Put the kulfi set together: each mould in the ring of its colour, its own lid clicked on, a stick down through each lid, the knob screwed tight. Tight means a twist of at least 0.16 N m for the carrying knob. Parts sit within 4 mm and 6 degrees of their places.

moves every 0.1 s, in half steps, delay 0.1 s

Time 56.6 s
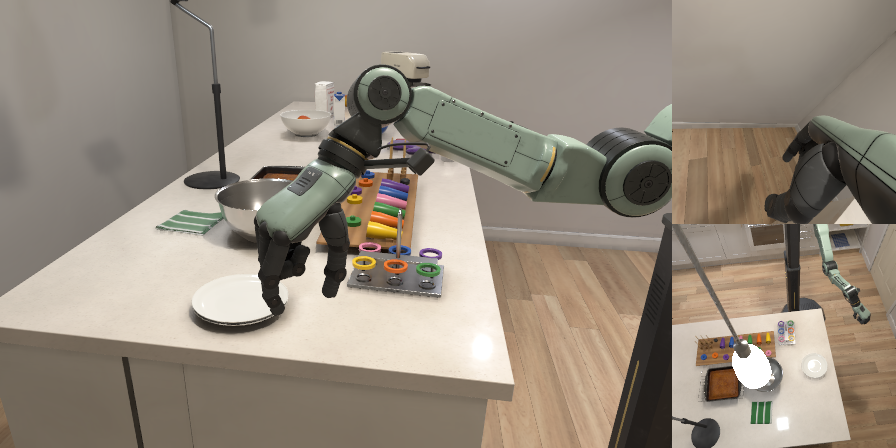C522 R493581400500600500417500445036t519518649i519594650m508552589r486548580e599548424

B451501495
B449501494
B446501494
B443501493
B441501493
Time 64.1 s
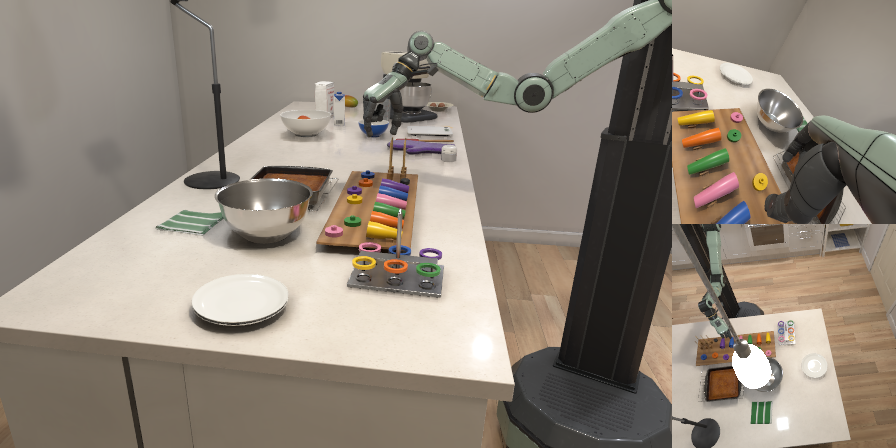C522 R536581632500600500407499462036t519518649i519594650m508552589r486548580e640554628

R504500455500492500500 B505500480
R504500454500492500500 B505500479
R504498455500492500500 B505500479
R506500455500492500500 B505500478
R506500453500492500500 B505500478
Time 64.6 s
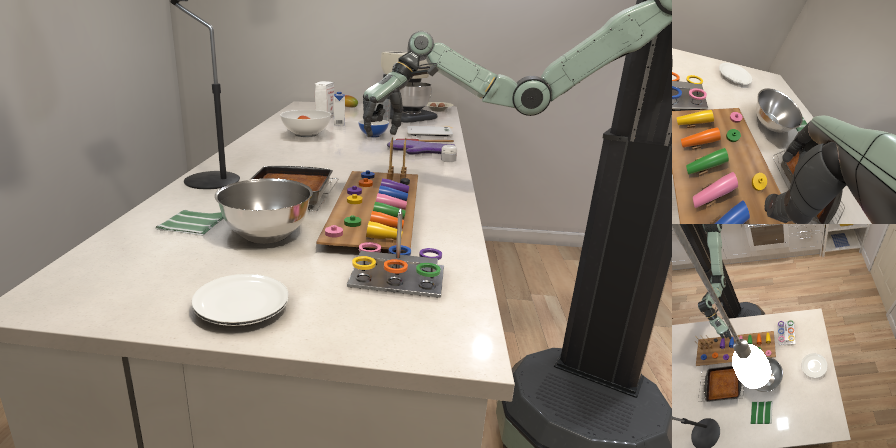C522 R536581633499600500407500463036t519518649i519594650m508552589r486548580e639556627

R506500451498492500500 B505500478
R506500449498492500500 B506500478
R504500450500490500500 B506500477
R504500450500490498500 B505500476
R506500449500492498500 B505500476
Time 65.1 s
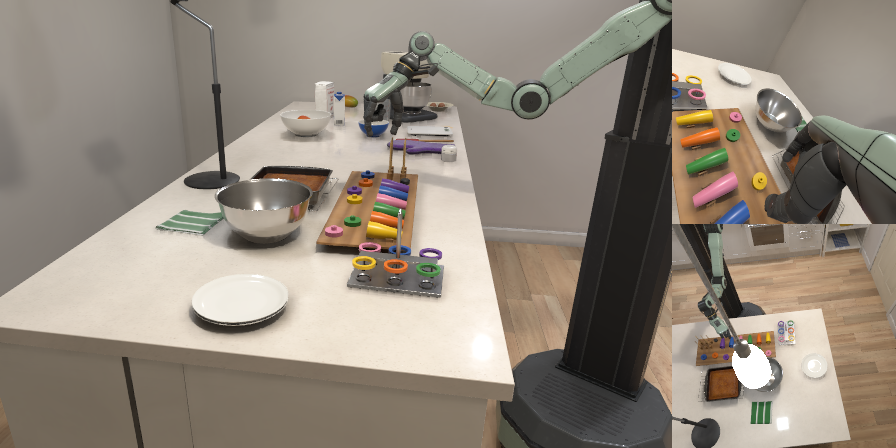C522 R536581633499600500407499463036t519518649i519594650m508552589r486548580e638558627

R506500449500492500500 B506500476
R506498447500490500500 B506500476
R505500443498490500500 B506500476
R506500445498490500500 B506500476
R506500445500490500500 B506500476
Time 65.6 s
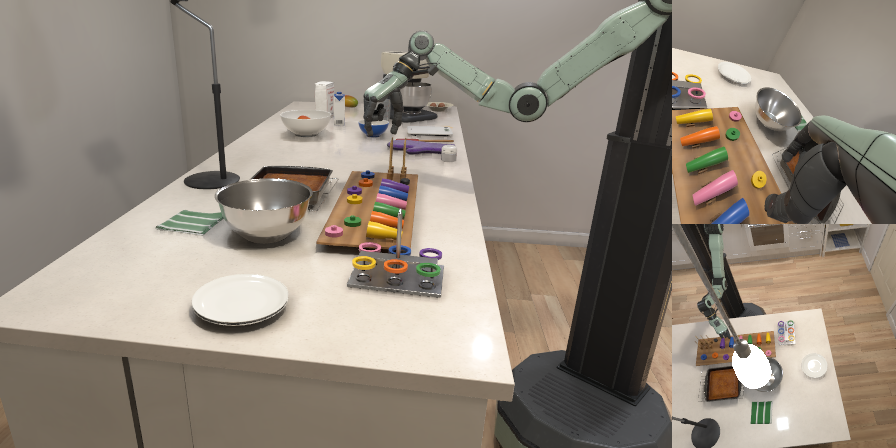C522 R536581633499600500407499464036t519518649i519594650m508552589r486548580e637561626

R506500447500490500500 B506500475
R506500445500490500500 B506500475
R506500445500490500500 B506500475
R505500443500490500500 B506500475
R505500443498490498500 B506500475
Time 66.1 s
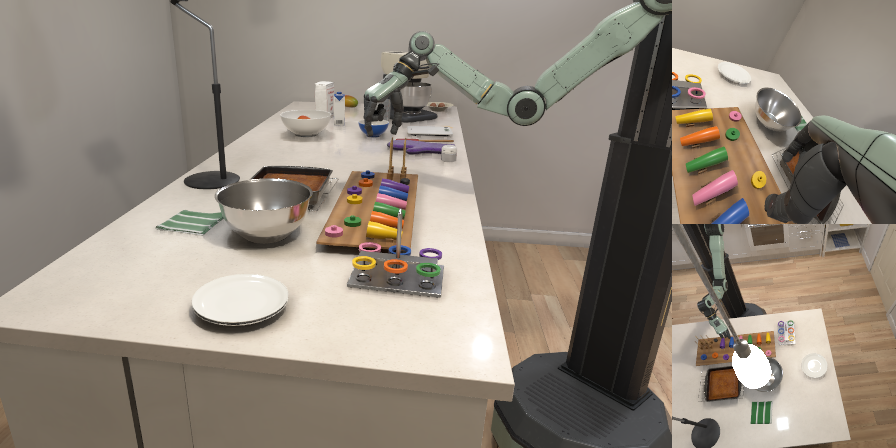C522 R536581634499600500407499464036t519518649i519594650m508552589r486548580e636563626

R505500443498490498500 B506500475
R505500443500490500500 B506500475
R506500445500490500500 B506500474
R505500443500490500500 B506500474
R505500443500490500500 B506500475
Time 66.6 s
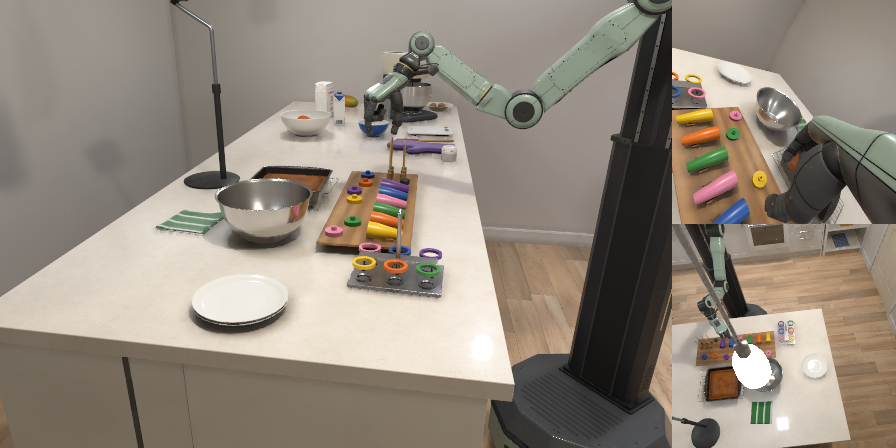C522 R536581634500600500407500464036t519518649i519594650m508552589r486548580e635565626

R505500441498490500500 B506500475
R505498443498490500500 B506500475
R505500443500490500500 B506500475
R505500443500490500500 B506500475
R505500443500490498500 B506500475
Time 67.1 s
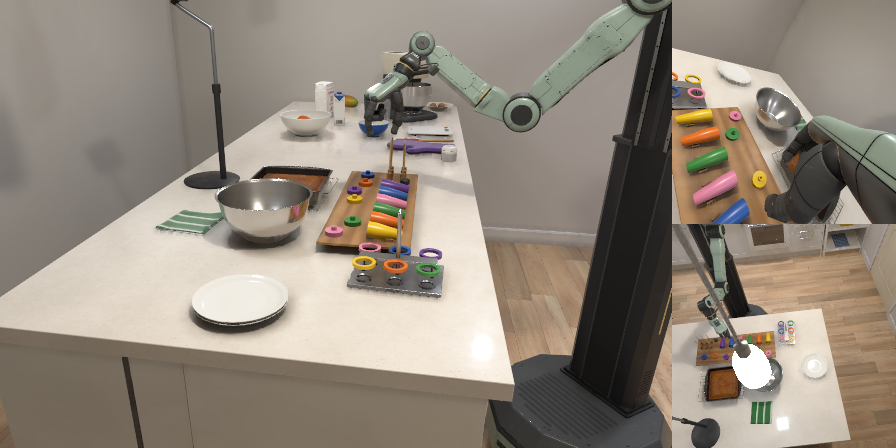C522 R536581634499600500407499464036t519518649i519594650m508552589r486548580e634567625

R505500443498490498500 B506500475
R505500443498490500500 B506500475
R505500443500490500500 B506500476
R505500443500490500500 B506500476
R504500446500490500500 B506500476
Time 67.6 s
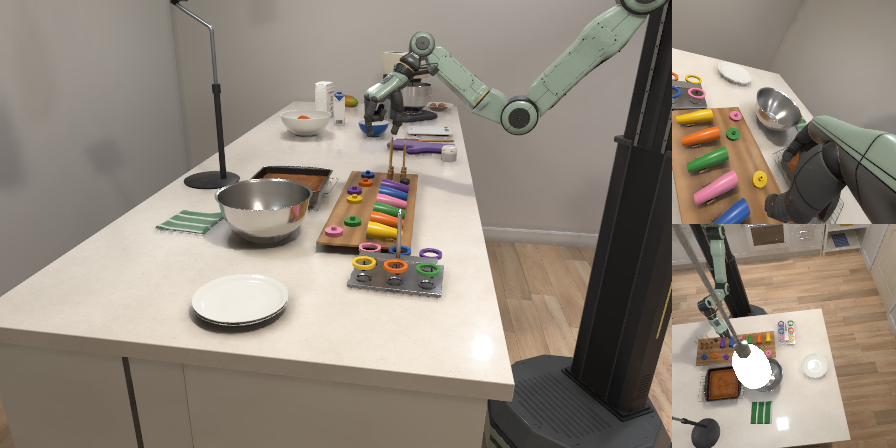C522 R537581633500600500407500464036t519518649i519594650m508552589r486548580e632569625

R504500446498490500500 B506500476
R506498447498490500500 B505500476
R506500447500490500500 B505500476
R506500447500490500500 B506500477
R506500445500490500500 B506500477
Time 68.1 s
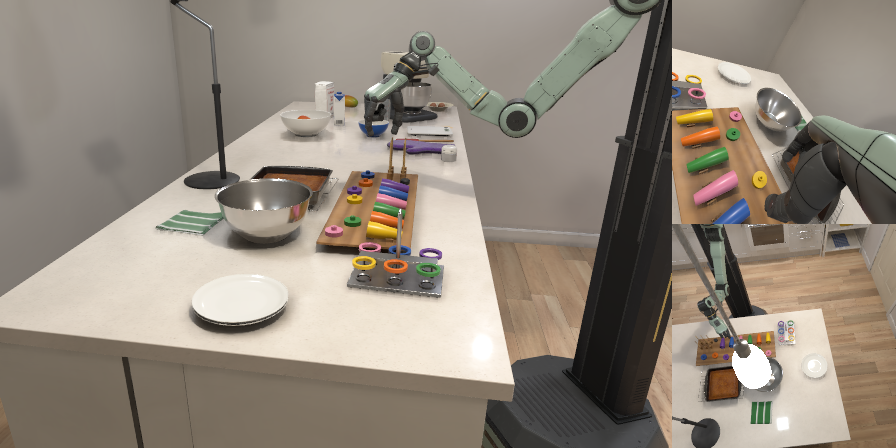C522 R537581633499600500407499464036t519518649i519594650m508552589r486548580e631571625

R504500446500492498500 B505500477
R504500448498492498500 B505500478
R504500450498490500500 B506500479
R504500452500490500500 B506500479
R504500450500490500500 B505500478
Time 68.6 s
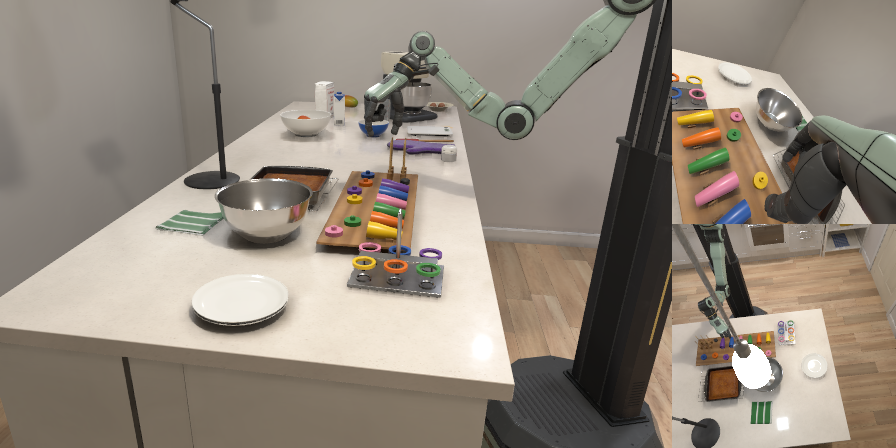C522 R536581633500600500407500463036t519518649i519594650m508552589r486548580e630573626

R504500452500492500500 B505500479
R506500453498492500500 B505500480
R504500454498492500500 B505500480
R504500454500492500500 B504500480
R504500455500492500500 B504500481
